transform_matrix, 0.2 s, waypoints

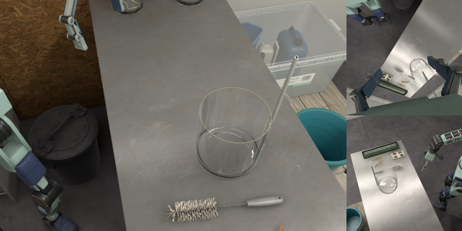R 385 306 454, 13 4 -99, -8 100 3, 137. Camera 847 -155 926, -32 54 -78, 86 51 1
matrix: -0.989 -0.079 0.128 0.385 -0.074 0.996 0.042 0.306 -0.131 0.032 -0.991 0.454; gripper: 0.137

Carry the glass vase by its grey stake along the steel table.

matrix: -0.962 -0.140 0.233 0.429 -0.122 0.989 0.087 0.325 -0.242 0.056 -0.969 0.432; gripper: 0.099
